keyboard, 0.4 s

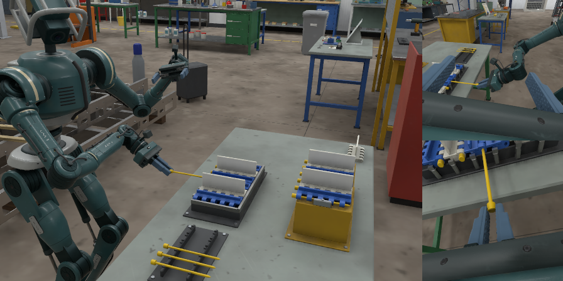R -143 667 1350, 79 54 -29, -35 0 -94, 11. L -164 390 1620, -16 11 -98, -96 22 19, 110. Base. Camera 709, 1 37 93, 100 -2 0

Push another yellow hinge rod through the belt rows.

R> d8 s2 x11
